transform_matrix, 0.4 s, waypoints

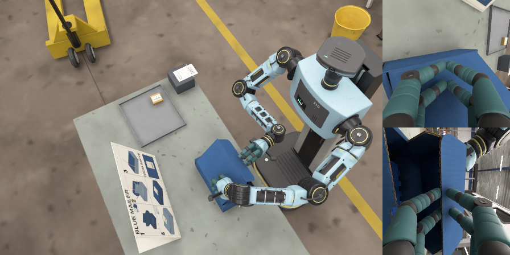R 479 52 158, 97 21 9, -9 0 100, 5, tips 18 -13 131, 19 7 130, -19 12 130, -19 -9 131. L 628 91 142, 13 -58 -80, -7 -81 58, 0, tips 18 6 130, 19 -7 130, -19 -6 129, -19 7 130. Base. Camera 865 522 1530, -17 -46 -87, -89 45 -7
right matrix: -0.210 -0.093 0.973 0.479 0.978 -0.003 0.210 0.052 -0.016 0.996 0.091 0.158; gripper: 0.005; thumb: 0.018 -0.013 0.131; index: 0.019 0.007 0.130; middle: -0.019 0.012 0.130; ring: -0.019 -0.009 0.131
left matrix: 0.989 -0.067 0.129 0.628 0.021 -0.811 -0.585 0.091 0.143 0.581 -0.801 0.142; gripper: 0.000; thumb: 0.018 0.006 0.130; index: 0.019 -0.007 0.130; middle: -0.019 -0.006 0.129; ring: -0.019 0.007 0.130
base: 0.000 0.000 0.000

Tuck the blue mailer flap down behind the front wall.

right matrix: -0.136 0.268 0.954 0.482 0.990 0.000 0.141 0.052 0.038 0.963 -0.265 0.137; gripper: 0.019; thumb: 0.018 -0.018 0.131; index: 0.019 0.018 0.131; middle: -0.019 0.021 0.131; ring: -0.019 -0.018 0.131
left matrix: 0.981 -0.092 0.174 0.624 0.021 -0.829 -0.559 0.088 0.195 0.551 -0.811 0.140; thumb: 0.018 0.005 0.130; index: 0.019 -0.003 0.129; middle: -0.019 -0.003 0.129; ring: -0.019 0.003 0.129
